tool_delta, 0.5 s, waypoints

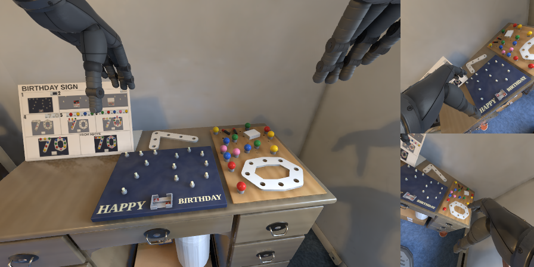R 161 48 166, 0 100 0, 4 0 100, 96, tips 15 -12 123, 21 106 124, 4 106 125, -13 107 122, -28 104 102. L -152 90 286, 0 100 0, -3 0 -100, 96, tips 15 12 123, 21 -106 124, 4 -106 125, -13 -107 122, -28 -104 102. Base. Head 2 15. Camera 436, -1 53 85, 100 1 0

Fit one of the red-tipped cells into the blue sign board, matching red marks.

R501498499500500500500 L499502498500500500500 B540474558
